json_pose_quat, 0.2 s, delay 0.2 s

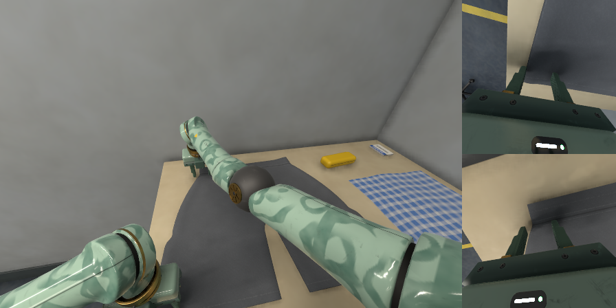R 712 -164 823, 16 -7 -98, -27 -96 3, 50. L 354 41 825, 0 -4 -100, -27 -96 4, 50. Base. Head -26 35. Camera 188 -38 1290, 73 -35 -58, -44 -90 0
{"right": {"position": [0.712, -0.164, 0.823], "rotation": [0.024, 0.987, -0.135, 0.084], "gripper": 0.050}, "left": {"position": [0.354, 0.041, 0.825], "rotation": [0.020, 0.991, -0.134, 0.001], "gripper": 0.050}, "base": [0.000, 0.000, 0.000], "head": [-0.450, 0.619]}

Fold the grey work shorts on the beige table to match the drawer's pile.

{"right": {"position": [0.713, -0.164, 0.819]}, "left": {"position": [0.354, 0.041, 0.821]}}
